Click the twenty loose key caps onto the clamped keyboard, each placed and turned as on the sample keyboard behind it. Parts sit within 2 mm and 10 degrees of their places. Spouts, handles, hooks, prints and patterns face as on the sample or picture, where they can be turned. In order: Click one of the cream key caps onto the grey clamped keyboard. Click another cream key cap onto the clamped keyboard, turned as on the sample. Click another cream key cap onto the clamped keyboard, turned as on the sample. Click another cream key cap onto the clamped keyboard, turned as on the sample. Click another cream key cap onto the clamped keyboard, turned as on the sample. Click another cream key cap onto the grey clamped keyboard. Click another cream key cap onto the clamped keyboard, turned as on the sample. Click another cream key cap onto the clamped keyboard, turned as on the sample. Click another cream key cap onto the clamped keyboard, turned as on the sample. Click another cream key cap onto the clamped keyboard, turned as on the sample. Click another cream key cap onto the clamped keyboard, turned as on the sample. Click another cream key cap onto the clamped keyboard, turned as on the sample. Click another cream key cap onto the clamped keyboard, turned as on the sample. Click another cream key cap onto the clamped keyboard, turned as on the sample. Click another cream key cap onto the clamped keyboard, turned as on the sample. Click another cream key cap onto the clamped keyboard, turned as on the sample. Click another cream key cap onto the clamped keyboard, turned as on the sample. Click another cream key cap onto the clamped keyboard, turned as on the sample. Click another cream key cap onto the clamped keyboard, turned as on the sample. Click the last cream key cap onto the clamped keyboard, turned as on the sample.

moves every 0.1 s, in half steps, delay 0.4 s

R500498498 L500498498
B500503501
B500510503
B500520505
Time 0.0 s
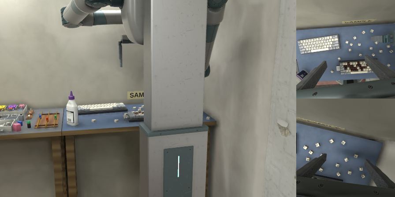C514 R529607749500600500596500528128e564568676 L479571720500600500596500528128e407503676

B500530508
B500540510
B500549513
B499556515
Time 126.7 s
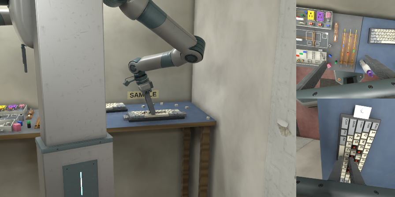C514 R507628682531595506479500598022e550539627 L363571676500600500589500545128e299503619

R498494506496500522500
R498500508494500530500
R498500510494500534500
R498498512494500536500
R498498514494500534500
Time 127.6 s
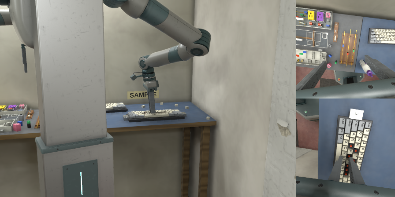C514 R506628685508600502480500598021e555531626 L363571676500600500589500545128e299503619

R500514496
hold
hold
R500494496
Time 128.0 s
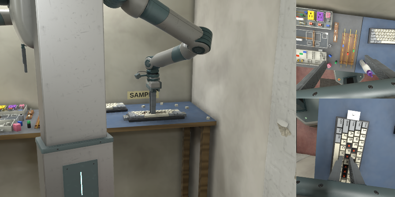C514 R506629686500600500479500598022e557529626 L363571675500600500589500545128e299503619

R498476498500502500511e504490502
R496462512500508500500e502490508
R490456532500518500500e490504516
R482464566500536500500
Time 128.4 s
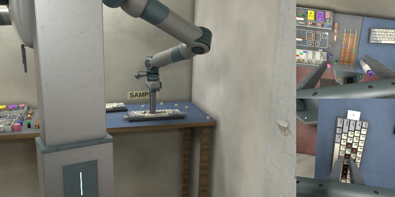C514 R506629686500600500479500598022e557529626 L363571675500600500589500545128e300503619

R474474600500554500500
R468484628500568500500
R466492640500574500500
R464496644502576500500
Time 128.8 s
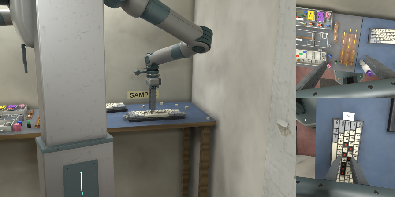C514 R505624691500600500489500599033e556529628 L363571675500600500589500545128e299503619

R464502642502576498500
R466508640502576498500
R468516632502572498500
R474518604502558498500
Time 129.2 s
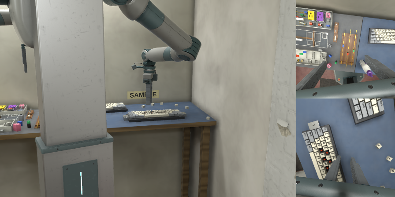C514 R501622711499600499525501597033e545538636 L363571676500600500589500545128e299503619

R480524572502540498500
R490536538
R498548514
R502546500
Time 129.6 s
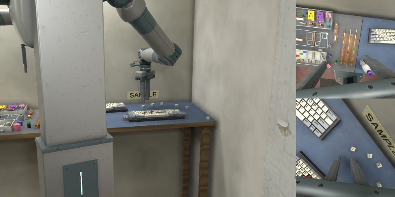C514 R495624735499600499563501577033e525546652 L363571676500600500589500545128e299503619

R500536498
R500518498
hold
hold
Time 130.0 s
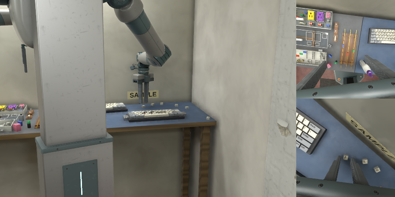C514 R493632742500600499573501569033e512548660 L363571676500600500589500545128e299503619

R500498496
hold
R500498498500502500500
hold
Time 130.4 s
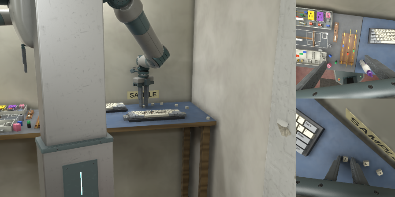C514 R493635742500600500573500569033e511548660 L363571676500600500589500545128e299503619

hold
hold
R498496496500500500478
hold
hold
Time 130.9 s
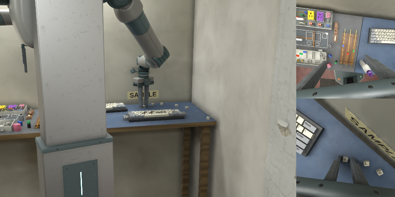C514 R494635742500600500573500568033e511548660 L363571676500600500589500545128e299503619

hold
hold
R500496498502500500494
hold
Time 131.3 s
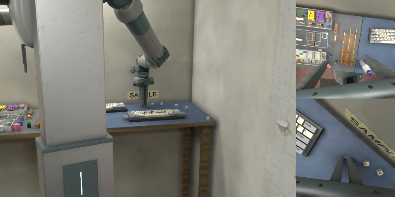C514 R493635742500600500573500568016e511548660 L363571676500600500589500545128e299503619

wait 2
R500476496
R500454494
R504438482500504500500
R512436464498510500500
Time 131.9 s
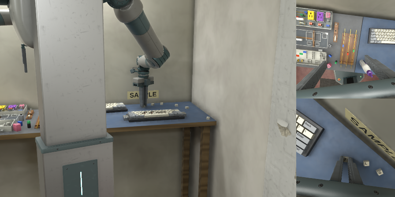C514 R494635742500600500573500568016e511548660 L363571676500600500589500545128e299503619

R524446428498520500500
R538458398498528500500
R546474372500536500500e594512398
R550484360500540502500e590510388
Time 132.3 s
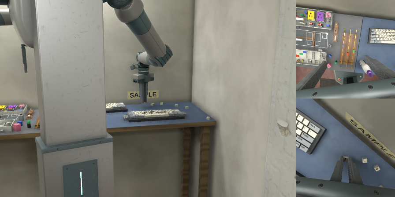C514 R494628741500600501574499567016e514547659 L363571676500600500589500545128e299503619

R550494356498540502500e582508382
R550500356498540500500
R550508360498540500500
R548512368498540500500
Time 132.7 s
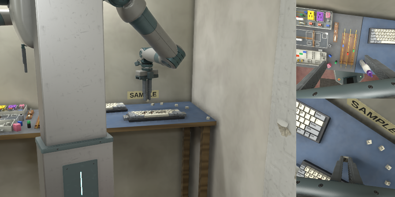C514 R500621724501600501584499554016e529548646 L363571676500600500589500545128e299503619

R538516394498532500500
R526516424498522500500
R514510458
hold
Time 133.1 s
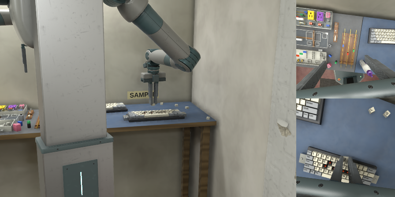C514 R509622698500600501595500530016e545548620 L363571676500600500589500545128e299503619

hold
R500500496
hold
hold
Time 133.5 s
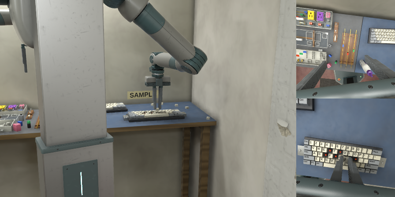C514 R513624688500600500598500521016e548549611 L363571676500600500589500545128e299503619

hold
R500506496
R500514496
R500520498
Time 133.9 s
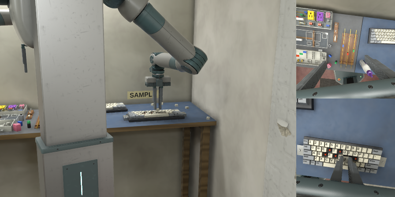C514 R513625688500600500598500521016e548549611 L363571676500600500589500545128e299503619

R498520498
R498514498
R500508498
R500502498
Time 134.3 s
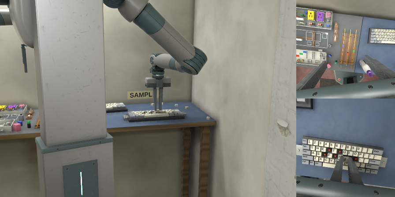C514 R513627688500600500598500521016e547549610 L363571676500600500589500545128e299503619

R500500498500500500510
R498498498500500500505
hold
hold
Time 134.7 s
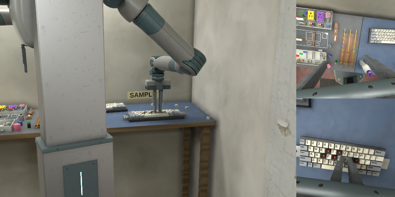C514 R513629688500600500598500521016e546550610 L363571676500600500589500545128e299503619

hold
hold
R498492498
R502488498
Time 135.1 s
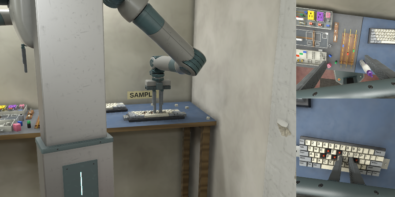C514 R513629688500600500598500521021e546550611 L363571676500600500589500545128e299503619

R514486500
R526490502
R524502502
R514514500
R504518498
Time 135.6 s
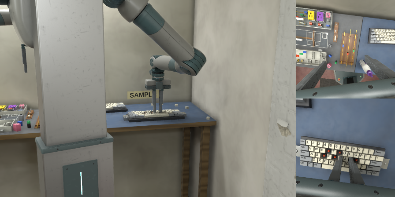C514 R513628688500600500598500521021e547550611 L363571676500600500589500545128e299503619

R500516498
R500514498
hold
hold
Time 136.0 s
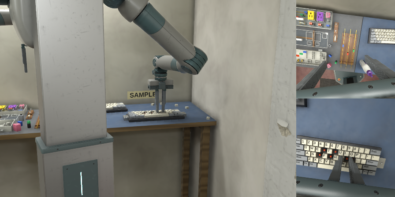C514 R517629689500600500598500521021e548549610 L363571676500600500589500545128e299503619

R500494498
R502474498502502500513
R512462496502512500500
R526456494502526500500
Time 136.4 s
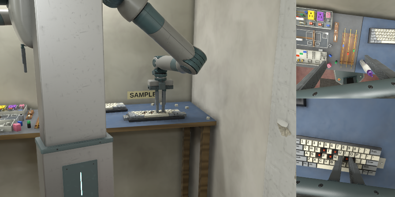C514 R517629689500600500598500521020e547549611 L363571675500600500589500545128e300503619

R554464490500552500500
R580474488500576500500e496514466
R602484486500596500500
R610492484500604500500
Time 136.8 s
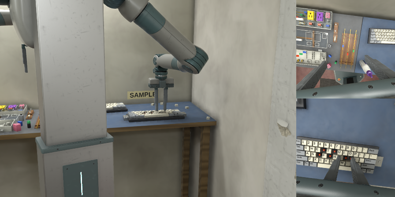C514 R519625689500600500599500515033e549547609 L363572676500600500589500545128e299503619

R614496484500606498500
R614498484500608498500
R614498484500608498500
R614498486504608494500
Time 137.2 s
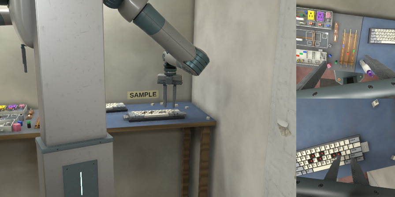C514 R531622687500600500596500473033e549549605 L363571675500600500589500545128e299503619

R614500486508608480500
R614504486512606464500
R612512486508604454500
R606516488504598452500
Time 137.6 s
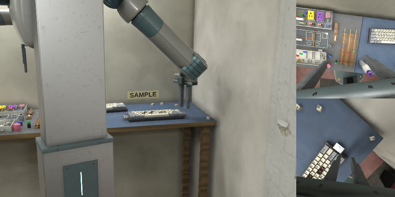C514 R553622685500600500555500416033e545554599 L363571676500600500589500545128e299503619

R584520490500580462500
R560522494498556476500
R532534496498530488500
R514542498
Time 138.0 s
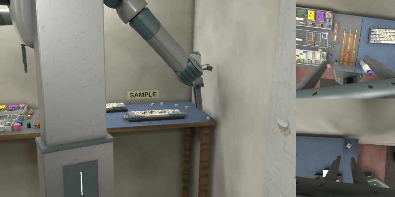C514 R573624682521598498496499400033e540559600 L363571675500600500589500545128e299503619

R504542498
R500532498
R498518500502500500500
R498508498
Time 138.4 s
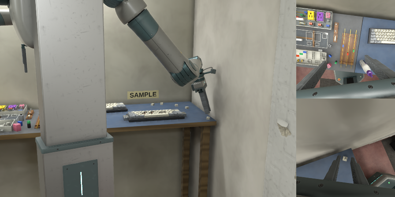C514 R581630682530595490471499404033e536561606 L363571676500600500589500545128e299503619

hold
hold
hold
R498498498500500500477
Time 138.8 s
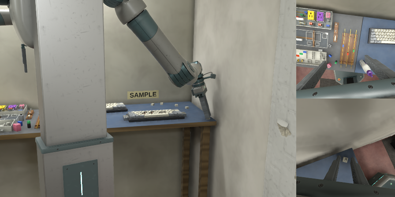C514 R581634682530595490470500404033e535562607 L363571676500600500589500545128e299503619

hold
hold
R500504494
R500504496500500500500
hold
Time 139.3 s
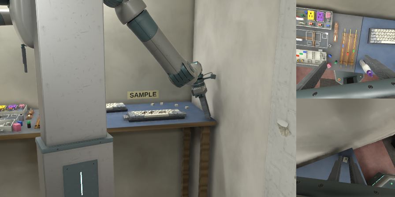C514 R581634682530595491470500404016e535562607 L363571676500600500589500545128e299503619

hold
hold
R500498498
hold
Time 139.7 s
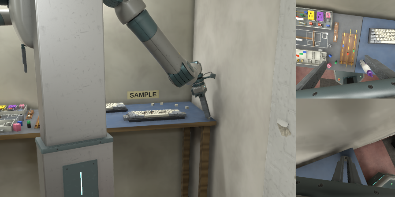C514 R580634682530595491470500404011e535562607 L363571676500600500589500545128e299503619

hold
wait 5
R500498498500500500518
hold
R498498498
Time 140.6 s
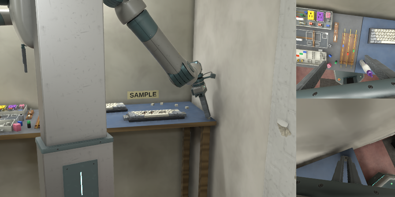C514 R580634682530595491470500404011e535562607 L363571676500600500589500545128e299503619

hold
hold
hold
hold
R500484496
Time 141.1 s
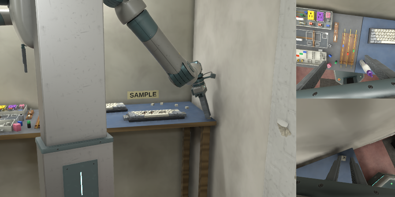C514 R581634682530595491470500404029e535562607 L363571676500600500589500545128e299503619

R500470496
R500456496
R498454496500500500504
R490468496500498500500
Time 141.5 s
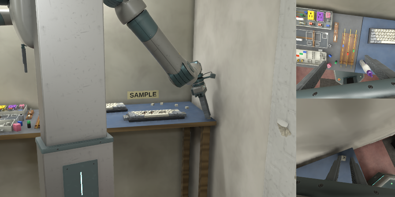C514 R580634682530595491470500404029e535562607 L363571676500600500589500545128e299503619

R484484496500496500500
R492498496500494500500
R506500498500494500500
R512500500
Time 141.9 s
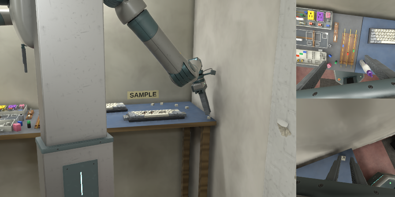C514 R580627682530595491470500404033e536561606 L363571676500600500589500545128e299503619

hold
hold
hold
hold
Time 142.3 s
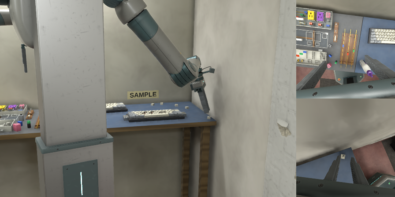C514 R579627682530595492473500404033e536561605 L363571676500600500589500545128e299503619

R504504504500496500500
R508512510500494500500
R508524510500494500500
R504530504
R500532500
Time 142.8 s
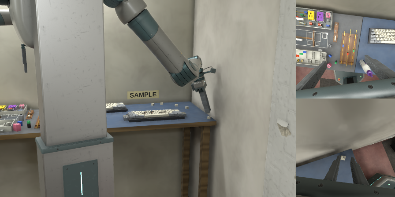C514 R580627682530595492474500403033e537561605 L363571676500600500589500545128e299503619

R498526498
R498516498
hold
hold
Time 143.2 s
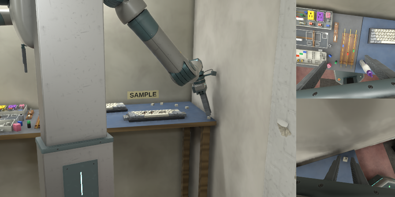C514 R582632684530595492477499403033e536561607 L363571676500600500589500545128e299503619

hold
hold
R500498496502500500478
hold
